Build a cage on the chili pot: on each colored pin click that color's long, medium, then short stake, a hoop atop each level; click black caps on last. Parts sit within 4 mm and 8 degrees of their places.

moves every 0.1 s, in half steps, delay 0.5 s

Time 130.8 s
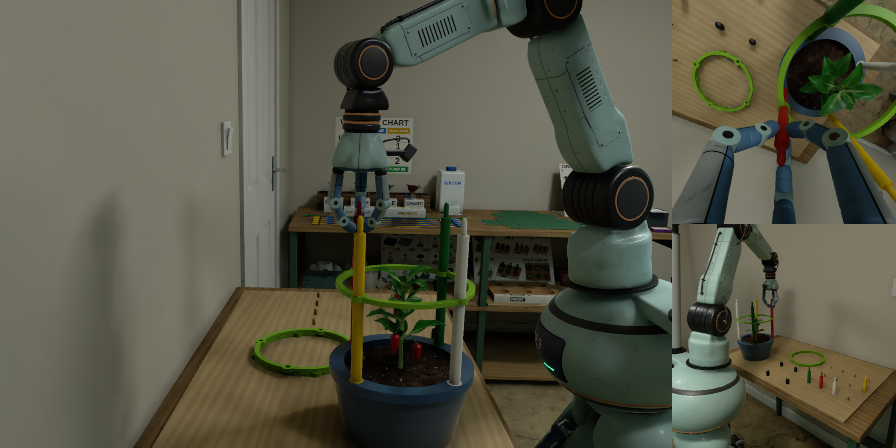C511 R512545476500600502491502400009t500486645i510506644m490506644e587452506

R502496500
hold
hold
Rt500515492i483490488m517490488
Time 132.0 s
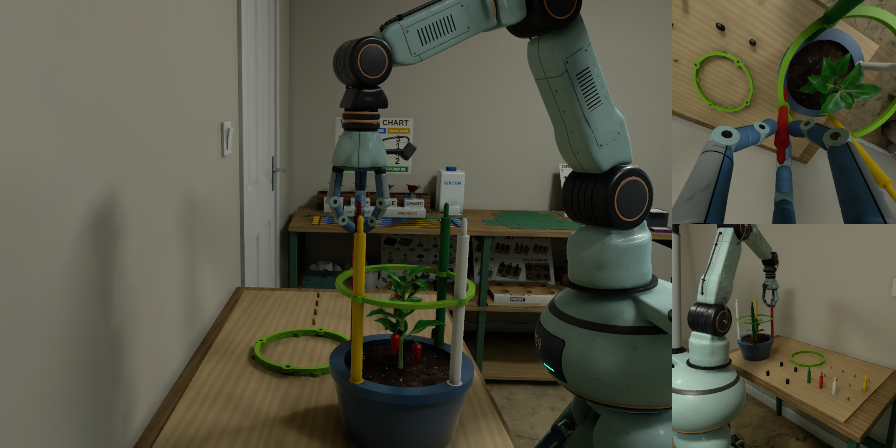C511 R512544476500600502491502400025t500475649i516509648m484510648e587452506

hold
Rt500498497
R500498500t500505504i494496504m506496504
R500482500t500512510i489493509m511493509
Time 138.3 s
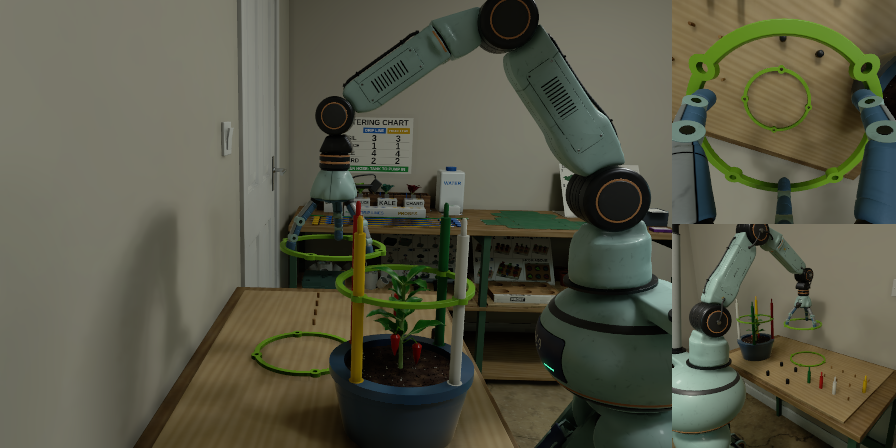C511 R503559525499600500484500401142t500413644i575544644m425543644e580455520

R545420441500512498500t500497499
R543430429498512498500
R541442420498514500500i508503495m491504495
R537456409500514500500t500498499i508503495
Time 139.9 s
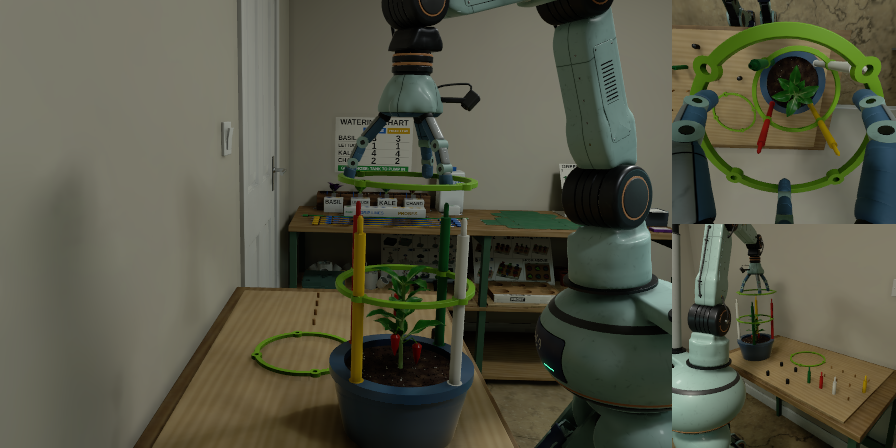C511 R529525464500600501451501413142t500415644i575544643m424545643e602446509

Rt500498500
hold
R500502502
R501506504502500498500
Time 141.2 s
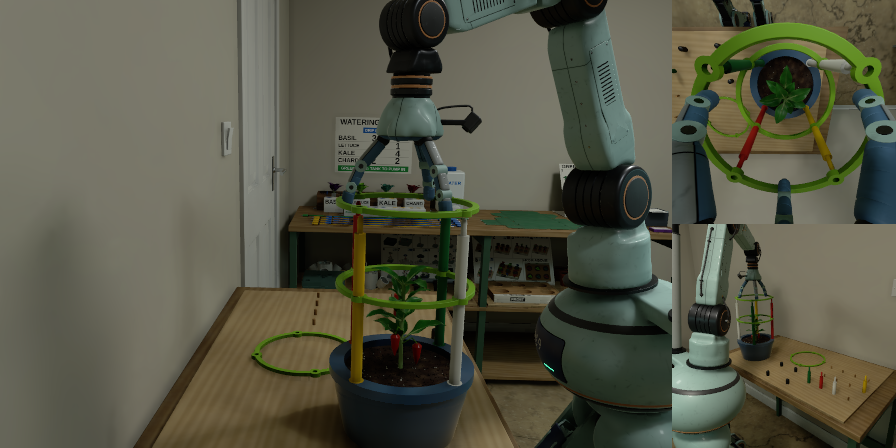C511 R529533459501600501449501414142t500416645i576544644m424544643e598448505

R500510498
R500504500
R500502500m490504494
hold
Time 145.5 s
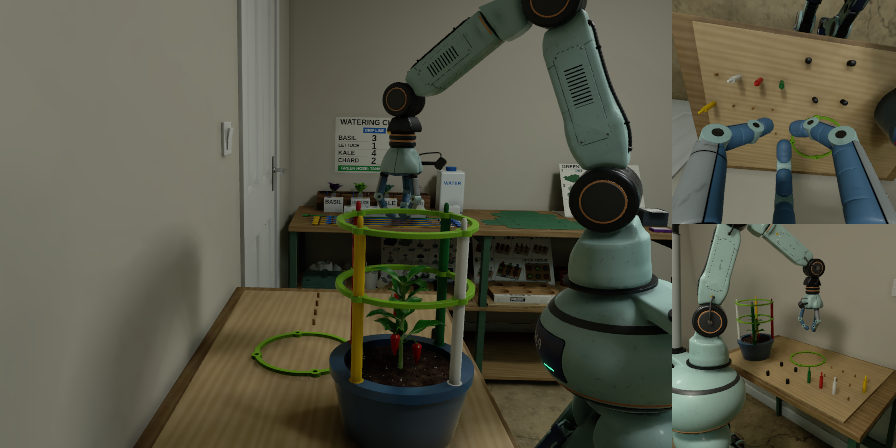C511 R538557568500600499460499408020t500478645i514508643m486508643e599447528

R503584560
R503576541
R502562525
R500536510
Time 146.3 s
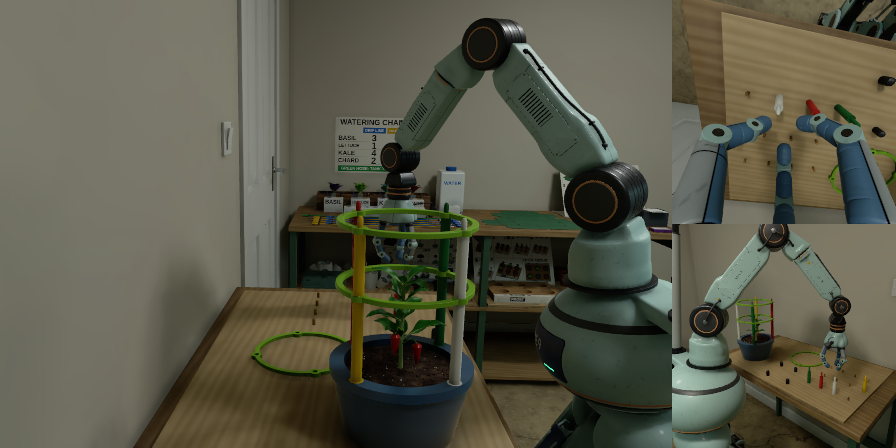C511 R541592599501600499464499407033t500475647i522512646m479512647e579466556

R500536500
R500552500
R500560500t500501500i499500500m501500500
R500554500t500504498i495497498m505497498
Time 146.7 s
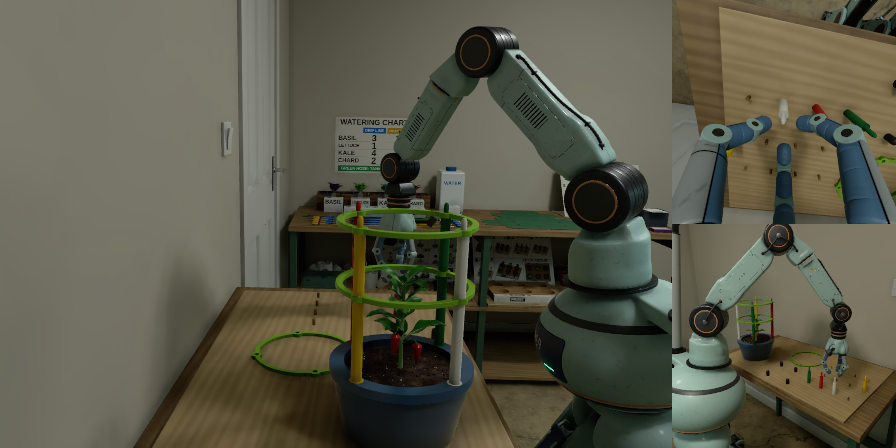C511 R541595600500600500464500407033t500475647i522512646m479512647e578467556

R500538500t500505500i496498500m504498500
R500520500m502498500
R500508500t500506498i492496497m508495497
Rt500503500i497498500m503498500
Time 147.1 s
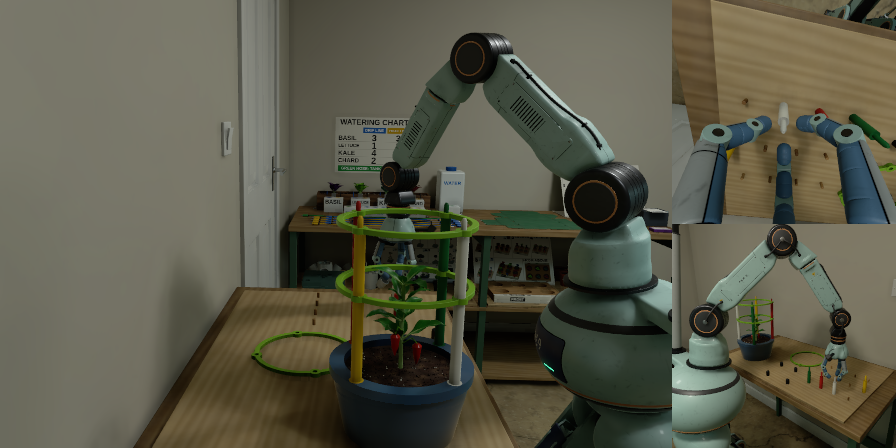C511 R541604600501600500464500407033t500475647i522512646m479512647e574473560

Rt500503501i497498501m503499501
Rm501500502
Rt500503501i497499501m502499501
Rt500508496i490494495m510494495
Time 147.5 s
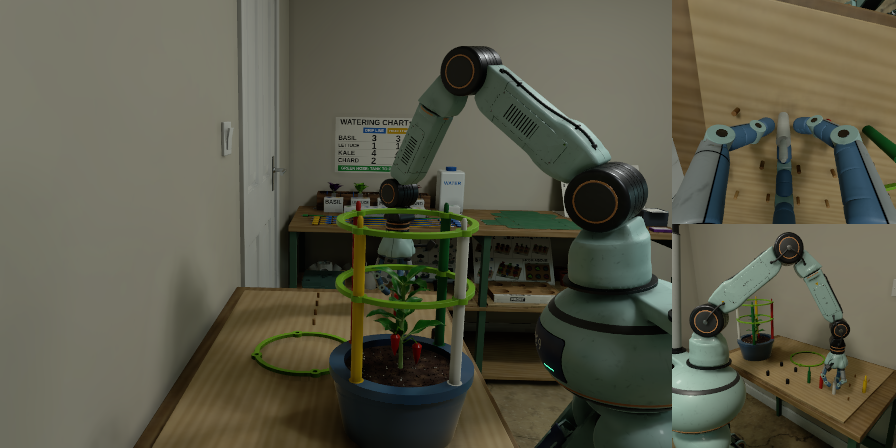C511 R541611600500600500464500407025t500480646i518510646m482510646e572476562

Rt500501500i499499500m501499500
Rt500505498i494496497m506496497
Rt500509496i489494494m511493494
R500496500t500511494i487493492m513492492
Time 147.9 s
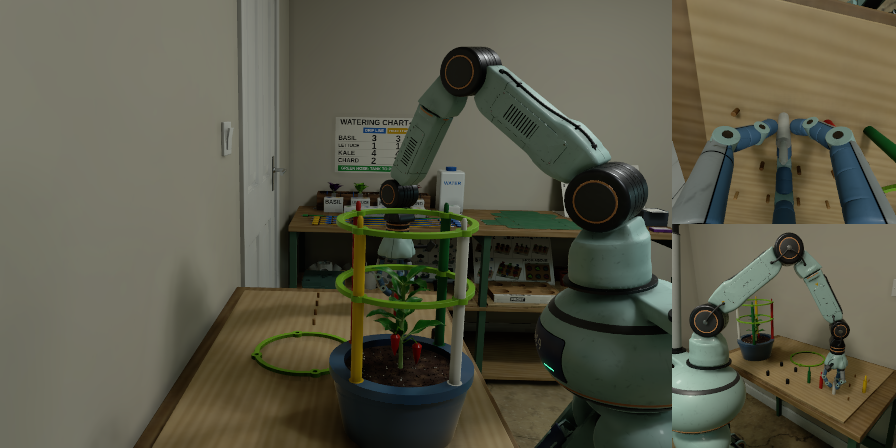C511 R541611600500600500464500407017t500483647i514508647m486508646e572476562

R500480500t500509496i489494494m511494494
R502460498t500507497i491495495m510494495
R509432496
R518412489t500508496
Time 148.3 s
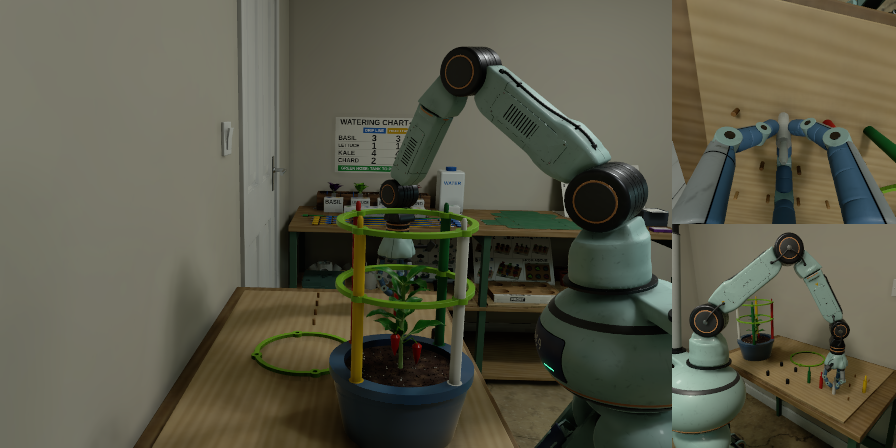C511 R541611600500600500464500407012t500485647i512507646m488507646e572476562

R523410463i491496495m509495494
R524420437500498500500t500507497i492496496m509495495
R522428421m508495495
R522436412t500508497i491495495m509494495
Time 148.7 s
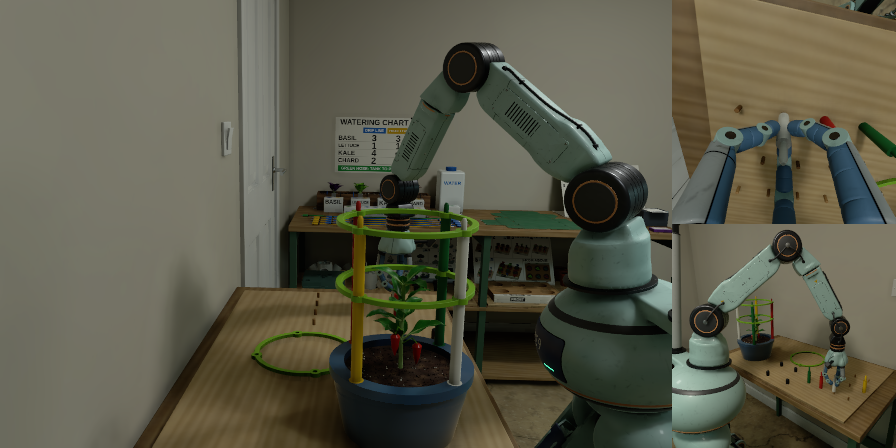C511 R542605600500600500464500407011t500486646i512506646m488507646e576470559

R521438408t500508496i490495495m510494495
R521440408498498500500
R523440409t500507496i491495495m509494495
R523442407
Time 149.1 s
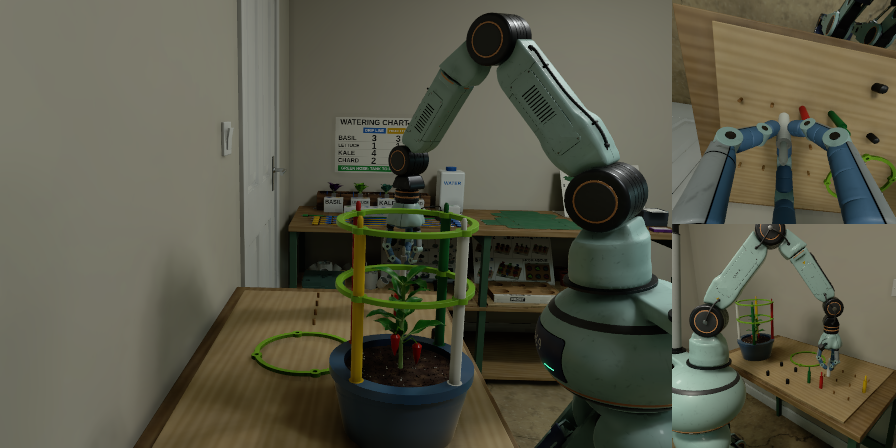C511 R546588592500600501465500406011t500486646i512507646m488507646e584460549

R523442407498498498500i492495496
R521442406t500508497i490495495m510494494
R521442406496498499500t500509496i489494494m512493493
R521442406
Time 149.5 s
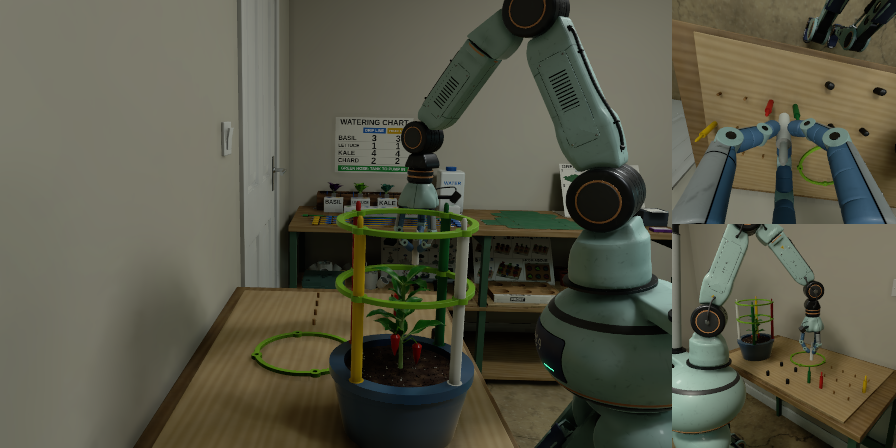C511 R551574573499600501466501406011t500486646i511507646m488507646e597449532

R519442406498498500500
R517442406t500508496i490495494m510493494
R513444405496498499500
R510444402i490495495m510494494
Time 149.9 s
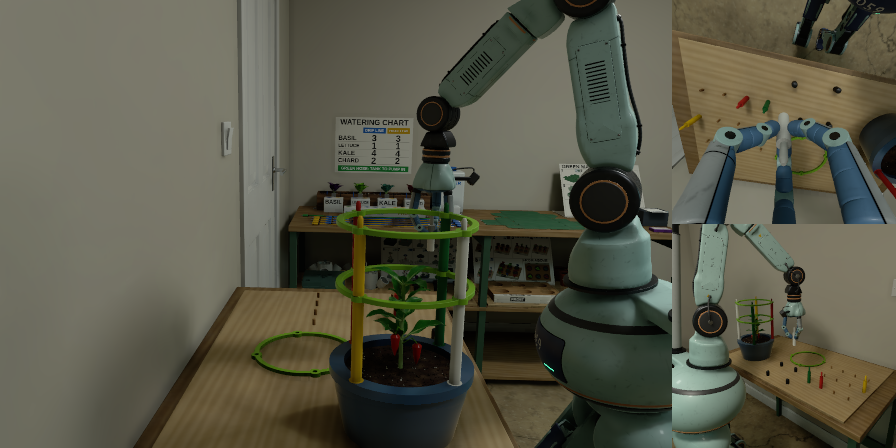C511 R556561553500600501467501406011t500486646i512507646m488507646e614443518

R508446402496498497500
R506448399
R502450399498498500500m511493494
R496452396498496500500
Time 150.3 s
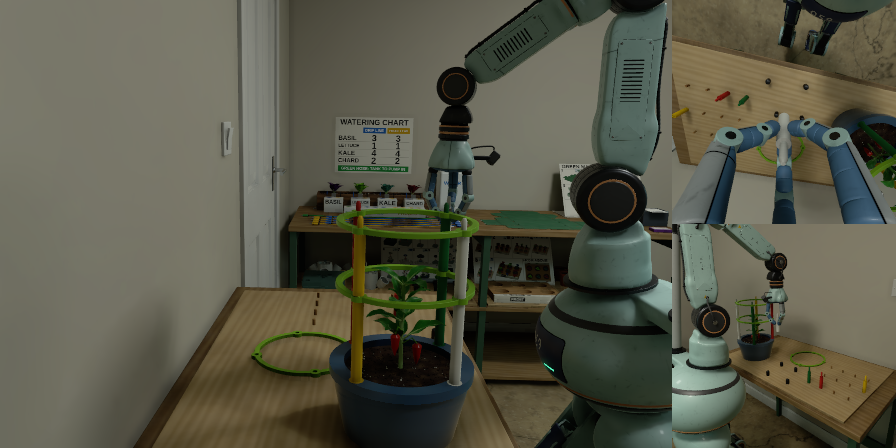C511 R560548532499600502468501405011t500486646i512507646m488507646e633442513

R491456395
R486460396
R482464395
R479468393496498499500
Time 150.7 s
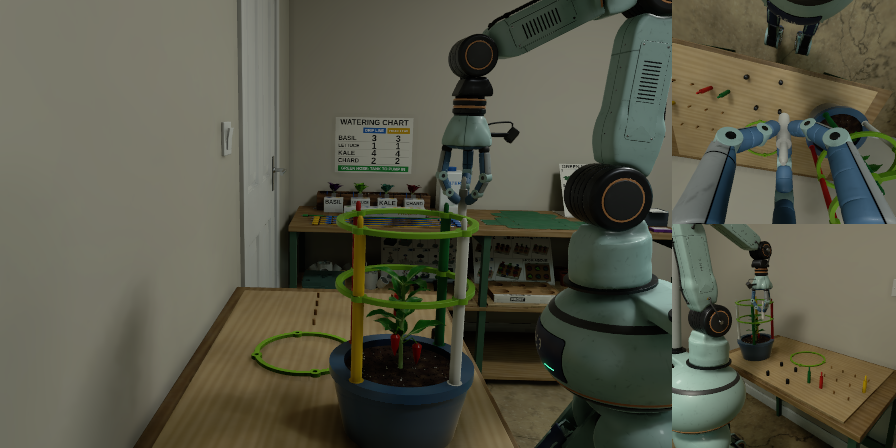C511 R562536511500600501469501405011t500486646i512507646m489507646e643443520

R473472391
R469478393498498500500
R464484394
R460488393498498500500
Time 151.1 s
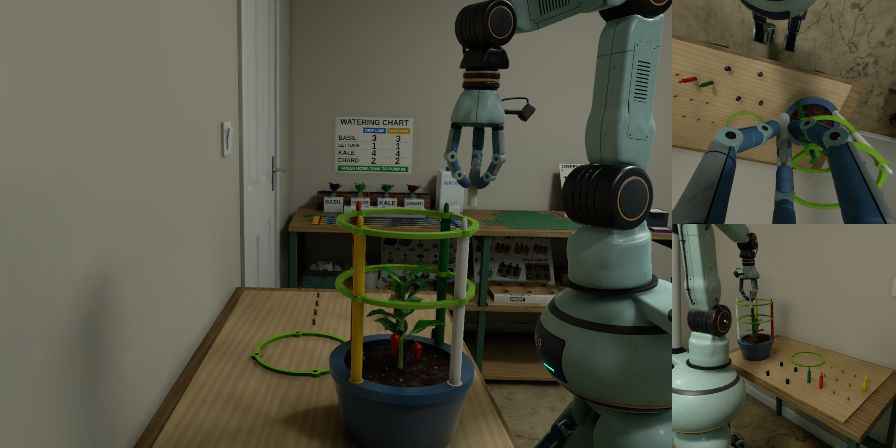C511 R560526489499600501471501404011t500486646i512507646m489507646e635442527

R460496403
R462504416
R469512437
R477516459
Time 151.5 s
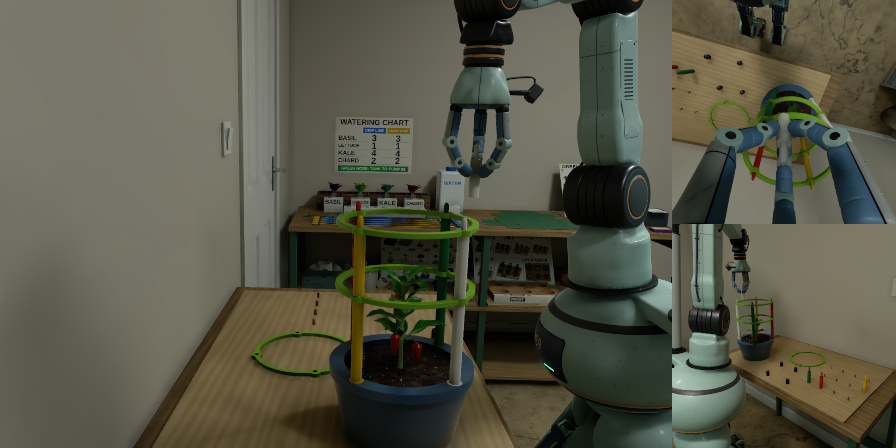C511 R555520466499600501472501404011t500486646i512507646m489507646e620442521

R489510480
R497504493498498500500
hold
hold
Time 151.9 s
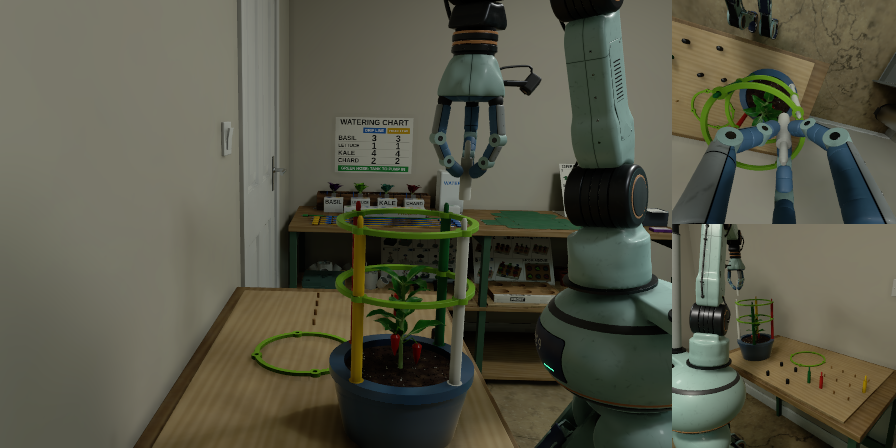C511 R546519445500600501473501404011t500486646i512507646m489507646e606445507

R511504504500500502500
R519508506
R515510505
R506512501t500510495i487493493m513492492
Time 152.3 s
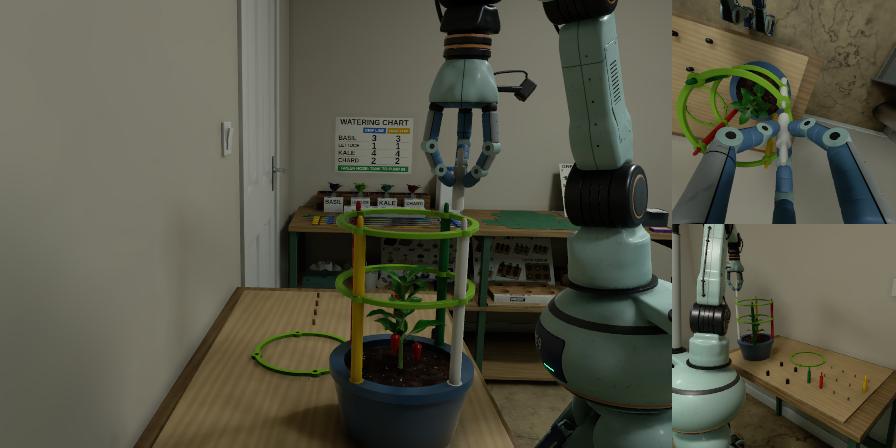C511 R543521440500600500473500404011t500486646i512507646m489507646e602447502

R500516500t500516491i479489486m520487486
R498520500t500519489i476487483m524485482
R500522500t500519489
R500524500
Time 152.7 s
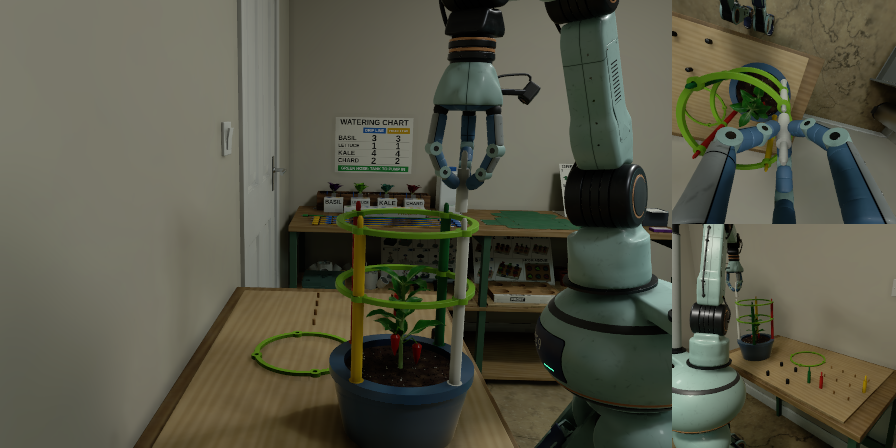C511 R546522441499600500473500404011t500486646i512507646m489507646e604446504

R500528500
R500528500
R500528500
R498524498
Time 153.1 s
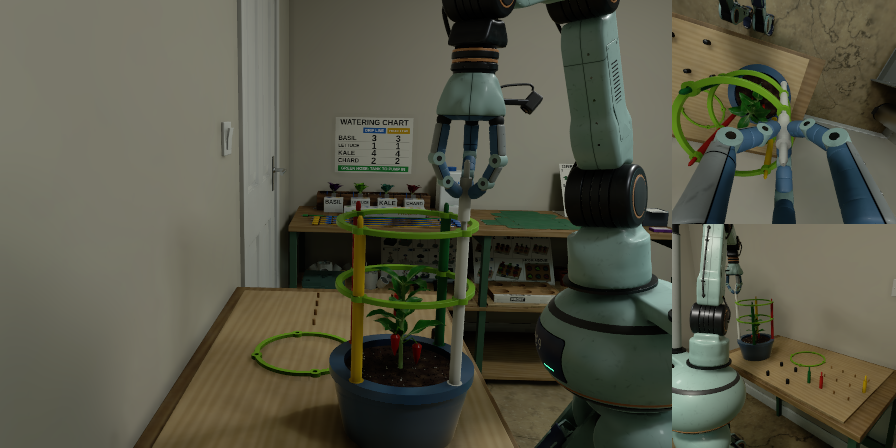C511 R546525441499600500473500404010t500487646i511506645m489507646e604446504

R498510498
R500498500
R500496500
hold
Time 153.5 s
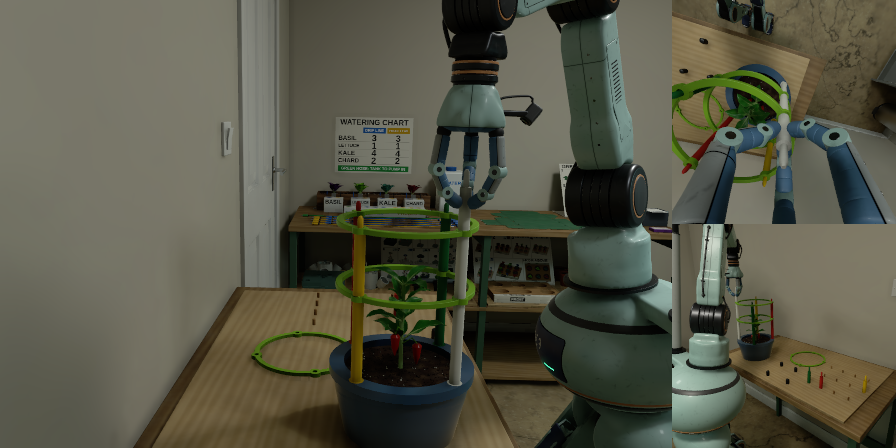C511 R546529441499600500473499404009t500488645i510506645m489507645e603446504

hold
R500500500t500510495i487493493m513492493
Rt500500499i499500500m501500500
Rt500498500i502501500m498501500
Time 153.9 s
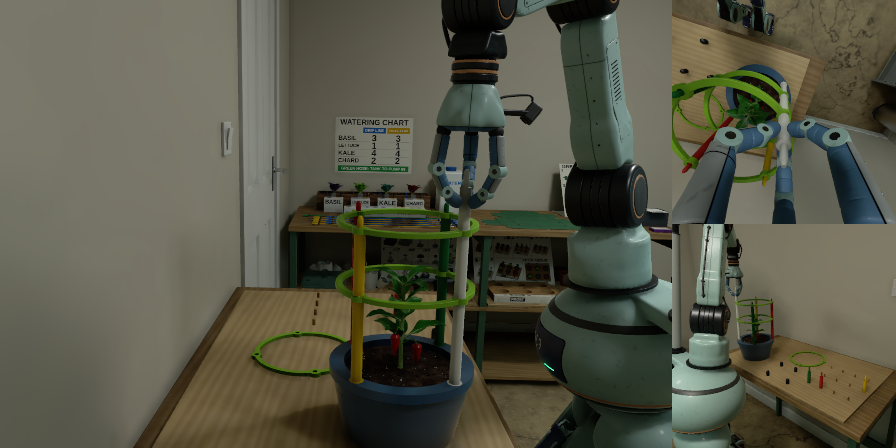C511 R546528441499600500473500404009t500487645i511506645m489507645e603446504

R498502500t500496500i503502500m497502500
Rt500491500i508505500m492504500
Rt500490500i510506500m491505500
Rt500493501i507504501m494504501
R502498500
R502482500
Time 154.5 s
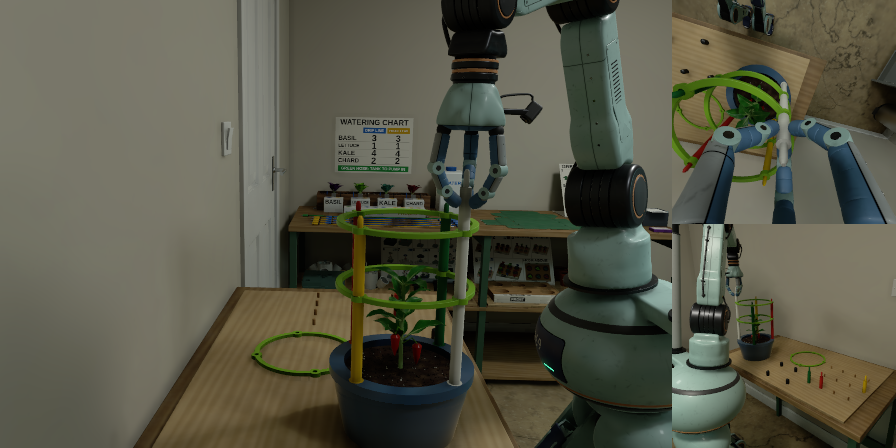C511 R546528441499600500473500404015t500484646i513508646m487508646e603446504

R500460500
R499432506
R498416520
R492436553
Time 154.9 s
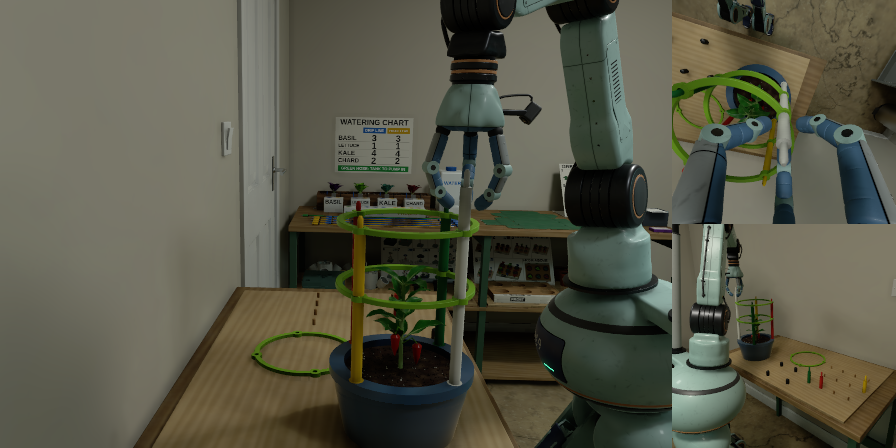C511 R546528441499600500473500404033t500475646i521513646m479512646e603446503

R484470587
R484498603
R483514605
R483524605
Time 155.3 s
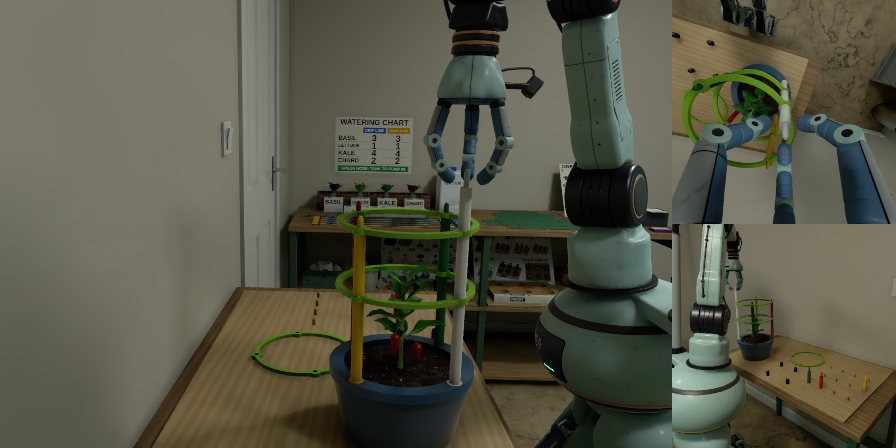C511 R546514443499600500473500404034t500475647i522513647m479513647e606445506

R481530604502498500500
R481534604
R482536602
R482538602
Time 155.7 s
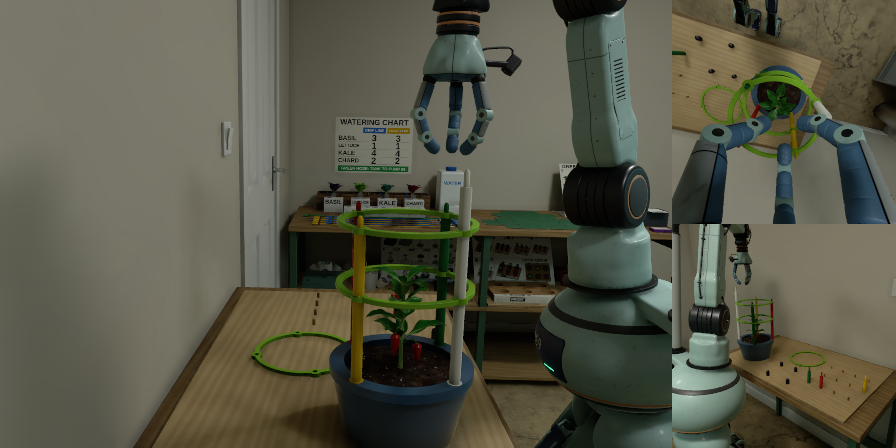C511 R542512464499600499473499404034t500475647i522513647m479513647e613443515

R484540601502498500500
R484542601
R482542602504498501500
R482544602
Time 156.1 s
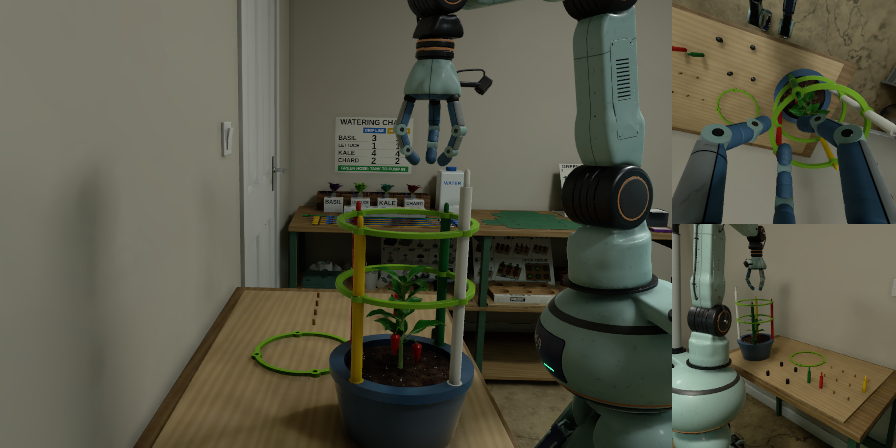C511 R539518484500600499474499403034t500475647i522513647m479513647e618442518

R482544600502498500500
R482546600
R482546598
R482548598502498502500
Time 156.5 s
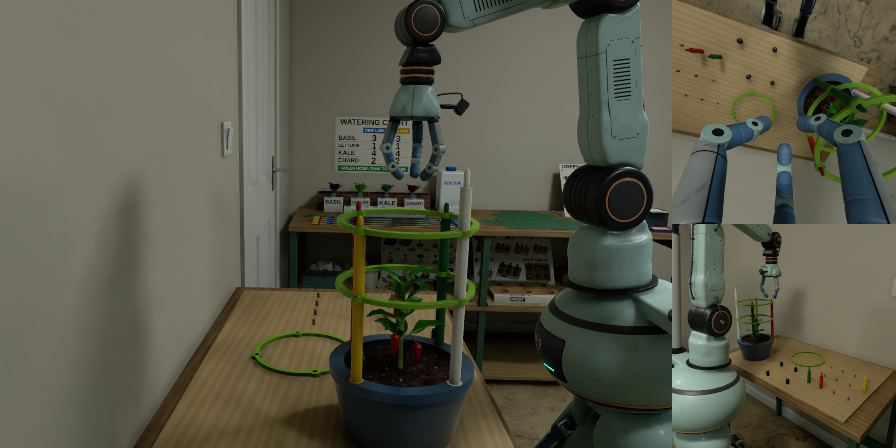C511 R535528509500600499476499403034t500475647i522513647m479513647e619442518

R482548600
R482548600504498501500
R482550598
R482552598502498500500
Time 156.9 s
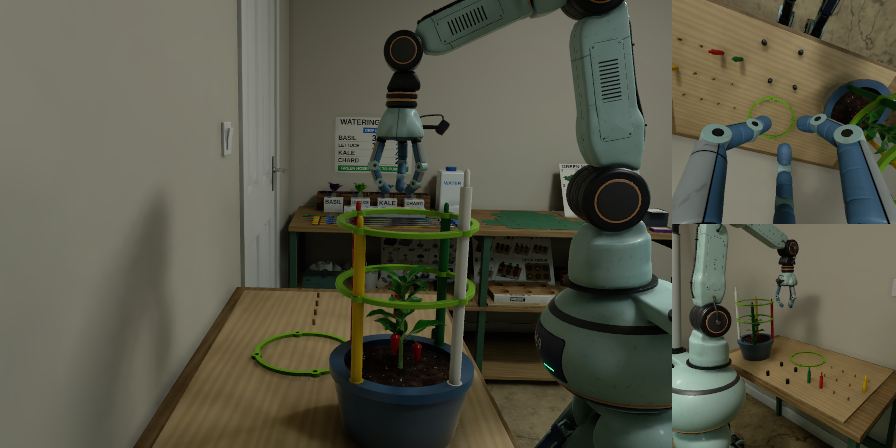C511 R532537531500600499476499403034t500475647i522513647m479513647e611443518

R482552600
R484552599
R484552599502498500500
R483552596
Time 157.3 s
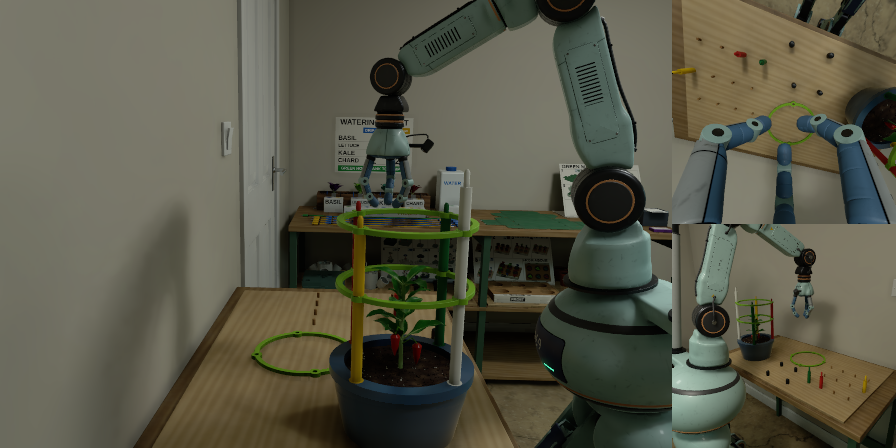C511 R528548552500600499478499402034t500475647i522513647m479513647e600446523

R483554596
R483558596502498500500
R483558596
R483558594
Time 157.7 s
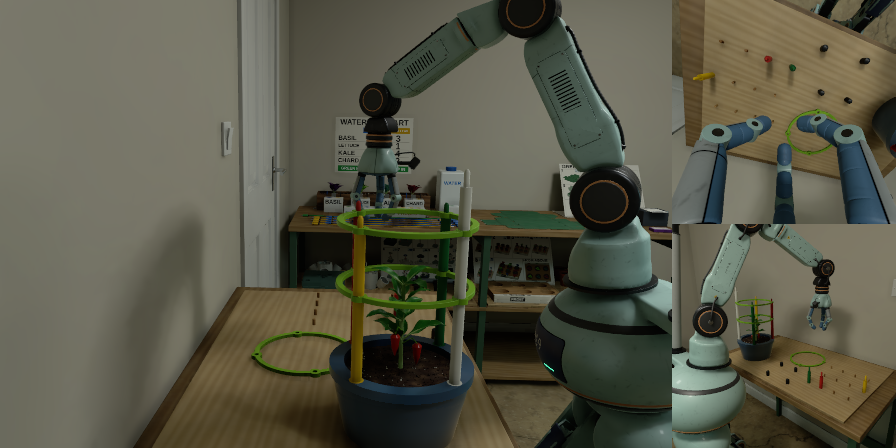C511 R525559574500600499479499402034t500475647i522513647m479513647e588453534

R485562593502498502500
R486566591
R484566587
R487566573
